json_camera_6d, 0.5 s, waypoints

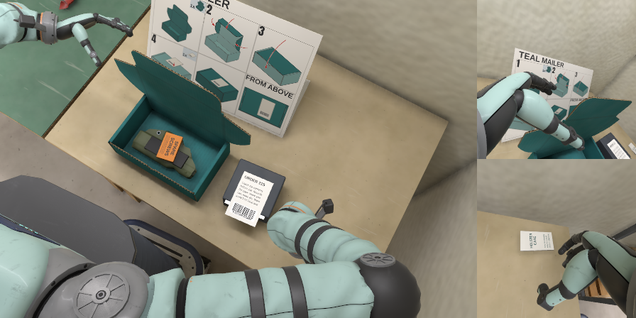R 171 203 939, 12 -1 99, 43 90 -4, 39, tips 13 4 97, 13 75 97, 5 36 62. L -265 -238 896, 77 62 13, -55 76 -35, 81, tips 13 10 103, 18 -89 104, 3 -89 105. Camera 1050, 1 -32 -95
{"right": {"position": [0.171, 0.203, 0.939], "rotation": [0.897, -0.428, -0.110, 0.426, 0.904, -0.040], "gripper": 0.039, "thumb": [0.013, 0.004, 0.097], "index": [0.013, 0.075, 0.097], "middle": [0.005, 0.036, 0.062]}, "left": {"position": [-0.265, -0.238, 0.896], "rotation": [0.319, -0.198, -0.927, -0.553, 0.756, -0.351], "gripper": 0.081, "thumb": [0.013, 0.010, 0.103], "index": [0.018, -0.089, 0.104], "middle": [0.003, -0.089, 0.105]}}

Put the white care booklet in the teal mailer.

{"right": {"position": [0.237, 0.256, 0.926], "rotation": [0.499, -0.866, 0.037, 0.865, 0.495, -0.081], "gripper": 0.039, "thumb": [0.013, 0.004, 0.097], "index": [0.012, 0.075, 0.097], "middle": [0.005, 0.036, 0.062]}, "left": {"position": [-0.265, -0.238, 0.896], "rotation": [0.318, -0.198, -0.927, -0.553, 0.756, -0.351], "gripper": 0.081, "thumb": [0.013, 0.010, 0.103], "index": [0.018, -0.089, 0.104], "middle": [0.003, -0.089, 0.105]}}
